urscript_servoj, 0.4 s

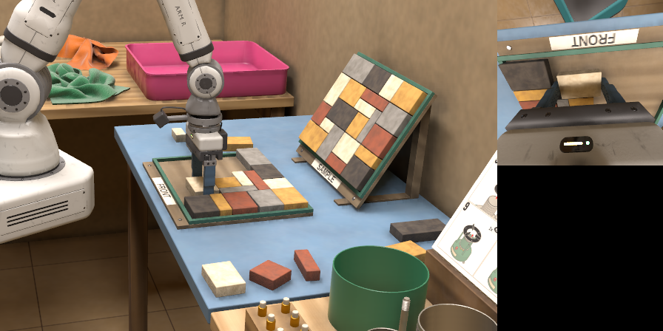R joints 39 22 136 0 21 -14, 339 -223 27, 0 0 -100, 41 91 0, 76. Torso joints 423. Camera -619 -1353 661, 64 67 -37, 73 -68 5
servoj([0.6728, 0.3832, 2.3807, -0.0045, 0.3744, -0.2475])
rq_move(78)
set_torso([0.423])

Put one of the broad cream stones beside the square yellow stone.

servoj([0.6722, 0.3890, 2.3798, -0.0052, 0.3697, -0.2464])
rq_move(44)
